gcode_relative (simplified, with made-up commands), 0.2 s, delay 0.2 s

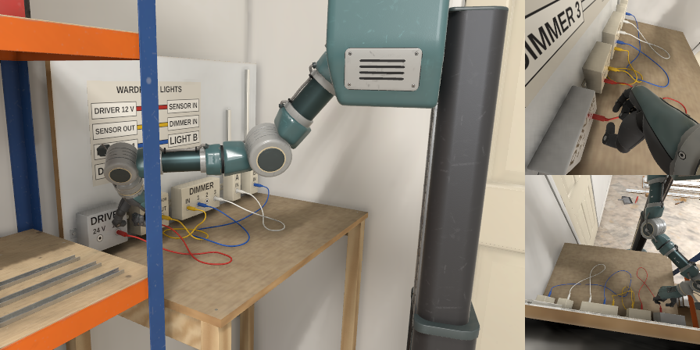R 630 -151 71, 45 -2 -89, -38 -91 -18, 12, tips 17 28 106, 17 66 108, 6 44 74, -10 40 66, -21 39 60. Base. Camera 12 766 442, 28 -94 -21, -96 -29 2

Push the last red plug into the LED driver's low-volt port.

G91 G1 X-21.1 Y6.2 Z14.8 A0.0 B0.0 C0.0 S11.8
